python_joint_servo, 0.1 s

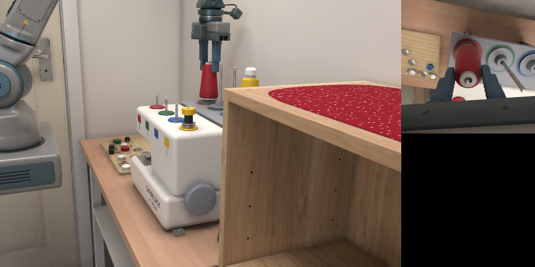R joints 15 23 8 87 -4 70 -21, 580 -81 1029, 0 0 -100, 26 -96 0, 39. Torso joints 450. Camera 114 -1116 1160, 38 88 -27, 92 -39 2
arm.servo_j([0.261, 0.405, 0.148, 1.512, -0.065, 1.229, -0.370])
arm.gripper.move(0.039)
torso.move(0.450)

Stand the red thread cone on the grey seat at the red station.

arm.servo_j([0.260, 0.412, 0.147, 1.527, -0.066, 1.206, -0.369])
arm.gripper.move(0.029)
